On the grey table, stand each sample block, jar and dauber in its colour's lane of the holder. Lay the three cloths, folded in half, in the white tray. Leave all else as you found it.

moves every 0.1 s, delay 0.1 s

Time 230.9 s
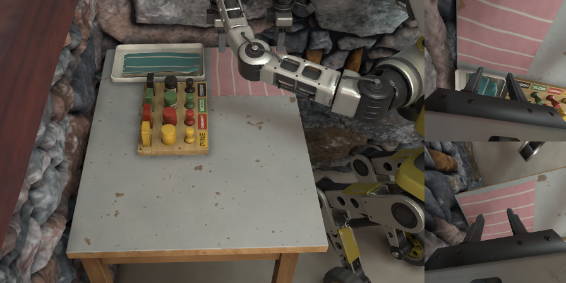C548 R549726559500600500502500400051e621677568 L505726558500600500502500400050e524688491

hold
R500503500 L500503500
R500507500 L500507500
R501513500 L500513501
R501518500 L501518501
R501523501 L501523501
R501525501 L501526501
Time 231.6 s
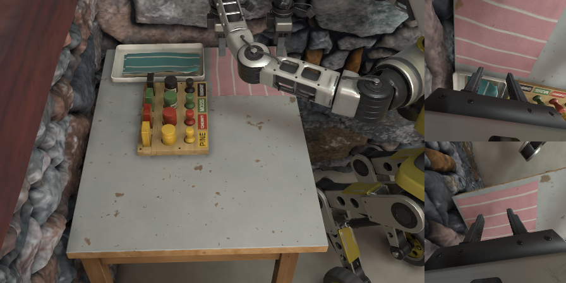C548 R550733559500600500502500400051e621680570 L505732558500600500502500400050e524692490

R501524500 L501524502
R501520500 L501520501
R501514500 L500514501
R501508500 L500508500
R500503500 L500504500
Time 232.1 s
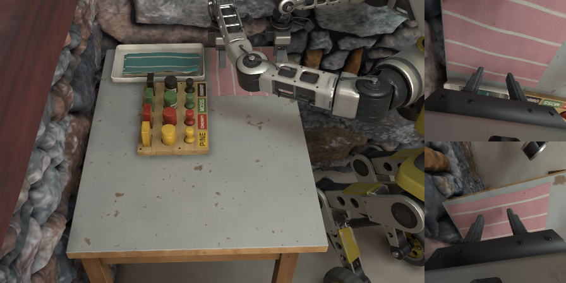C548 R550743559500600500502500400051e621685571 L505743559500600500502500400050e524697490

R500501500
hold
hold
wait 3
R500500499 L501500499
hold
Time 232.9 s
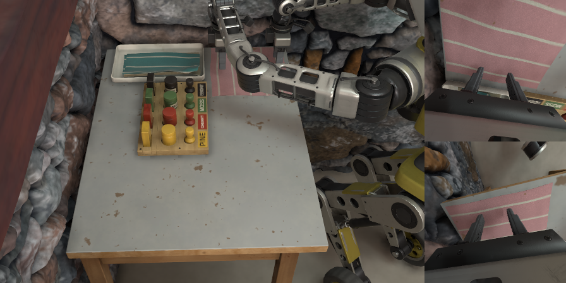C548 R550744559500600500502500400051e621685571 L505744559500600500502500400050e524697489

hold
hold
R500502500 L499502500
R500504499 L499504499
R500507498 L500507499
R500509498 L500509498
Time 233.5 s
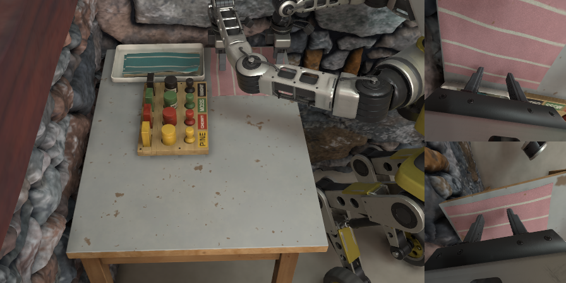C548 R550745559500600500502500400051e621686571 L505746558500600500502500400050e523698489

R499510498 L500510498
R499510498 L500509498
R500507498 L500507499
R500505499 L499505500
hold
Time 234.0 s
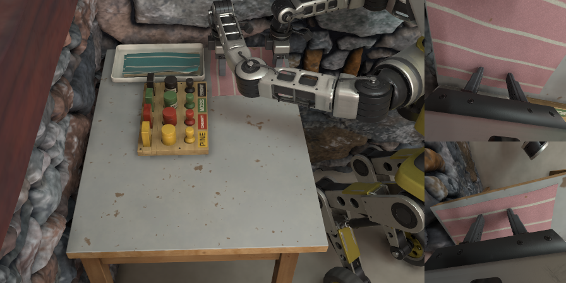C548 R550750558500600500502500400051e621688571 L505750558500600500502500400050e523700488

hold
L501500500
hold
R500500500
R500501500 L500501499
R500502500 L500503500
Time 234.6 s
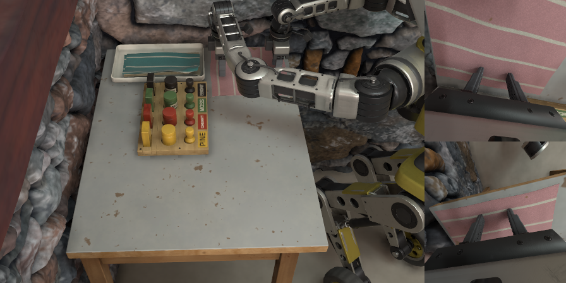C548 R550750558500600500502500400051e621689570 L505750558500600500502500400050e523700488

L500503500
R500501500 L500503500
R500502500 L500504500
R500502500500500500497 L500504500500500500497
R500503500
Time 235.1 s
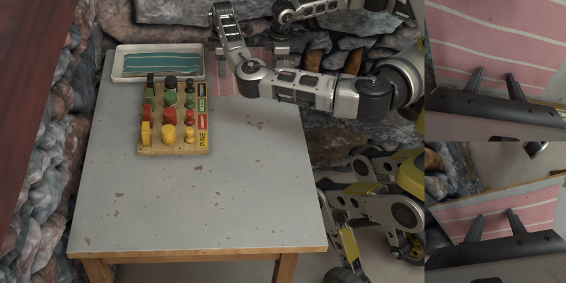C548 R550750558500600500502500400049e621689570 L505751557500600500502500400049e523701488

hold
R500502500500500500497
L500505500
R500503501
R500503501500500500497 L500505501500500500494
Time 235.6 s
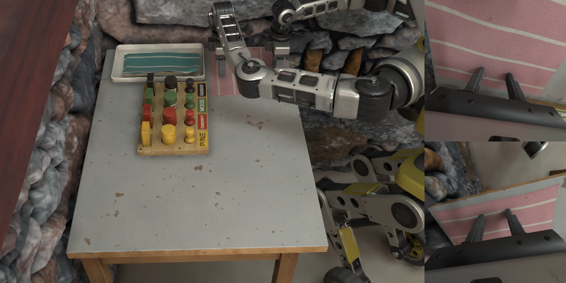C548 R550750557499600500502500400045e621689571 L505751557500600500502500400048e523701488

R500503501500500499496
L500504501
R500503501500500500500 L500504500500500500497
R500503501500500500494 L500504500500500500494
hold
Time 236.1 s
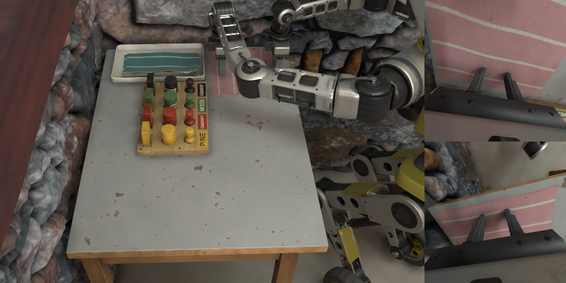C548 R550750557500600500502500400037e621689570 L505751557500600500502500400038e523701488

R500504500500500500495 L500504500500500499493
hold
R500504500500500500493 L500505501500500500494
hold
R500503501500500500494 L500504500500501500494
